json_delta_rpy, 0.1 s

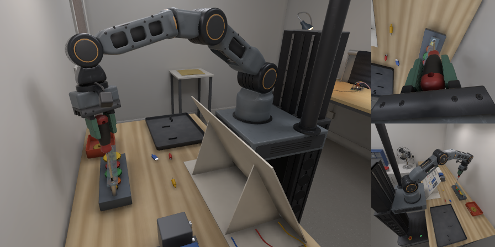R 620 190 251, -6 10 -99, 88 47 -1, 31. Base. Camera 566 717 498, -26 -86 -43, -96 29 -1

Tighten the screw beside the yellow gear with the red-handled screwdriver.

{"arm": {"position": {"x": 0.2, "y": -6.2, "z": 8.3}, "rotation": {"roll": 0.0, "pitch": 0.2, "yaw": 3.0}, "grip": 0.00}}
